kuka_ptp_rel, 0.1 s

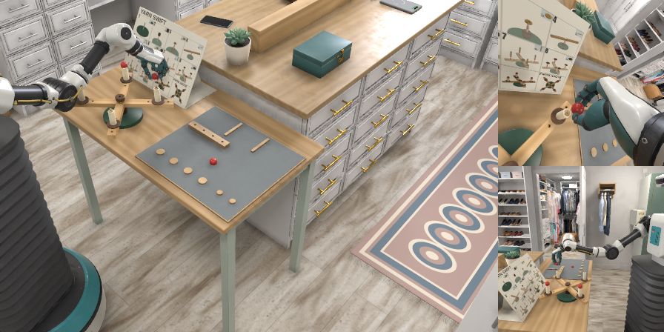R joints 51 -4 57 -29 -81 44, 666 -268 1004, 0 0 -100, 72 -70 0, 20, tips 15 28 124, 23 64 126, 6 64 125, -10 42 57, -22 41 51. Torso joints 407. Base. Camera -651 -1319 2088, 65 32 -69, 45 -89 2

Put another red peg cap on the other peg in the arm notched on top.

PTP_REL {A1 -0.40, A2 -0.06, A3 -0.20, A4 -0.11, A5 0.52, A6 0.30}
GRIP(5.7)
